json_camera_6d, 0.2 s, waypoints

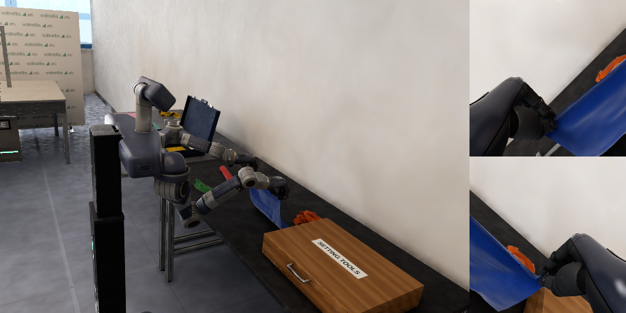R 203 177 1687, 36 78 51, 74 -57 35, 0, tips 15 40 125, 21 51 126, 4 48 126, -13 47 121, -28 48 110. L 93 88 1900, 36 78 51, -89 45 -6, 0, tips 13 -39 125, 19 -50 125, 4 -48 126, -13 -47 121, -27 -49 109. Base. Camera 1799, 8 -93 -35
{"right": {"position": [0.203, 0.177, 1.687], "rotation": [-0.568, -0.253, 0.783, 0.741, -0.571, 0.353], "gripper": 0.000, "thumb": [0.015, 0.040, 0.125], "index": [0.021, 0.051, 0.126], "middle": [0.004, 0.048, 0.126], "ring": [-0.013, 0.047, 0.121], "little": [-0.028, 0.048, 0.110]}, "left": {"position": [0.093, 0.088, 1.900], "rotation": [0.278, 0.435, -0.856, -0.891, 0.450, -0.061], "gripper": 0.000, "thumb": [0.013, -0.039, 0.125], "index": [0.019, -0.050, 0.125], "middle": [0.004, -0.048, 0.126], "ring": [-0.013, -0.047, 0.121], "little": [-0.027, -0.049, 0.109]}, "base": [0.000, 0.000, 0.000]}

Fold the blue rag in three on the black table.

{"right": {"position": [0.184, 0.195, 1.684], "rotation": [-0.568, -0.252, 0.783, 0.741, -0.571, 0.354], "gripper": 0.000, "thumb": [0.018, 0.063, 0.115], "index": [0.020, 0.037, 0.120], "middle": [0.005, 0.041, 0.122], "ring": [-0.013, 0.047, 0.122], "little": [-0.028, 0.048, 0.110]}, "left": {"position": [0.073, 0.106, 1.897], "rotation": [0.278, 0.437, -0.855, -0.889, 0.455, -0.056], "gripper": 0.000, "thumb": [0.017, -0.063, 0.116], "index": [0.019, -0.038, 0.121], "middle": [0.005, -0.042, 0.123], "ring": [-0.013, -0.048, 0.121], "little": [-0.027, -0.049, 0.109]}, "base": [0.000, 0.000, 0.000]}
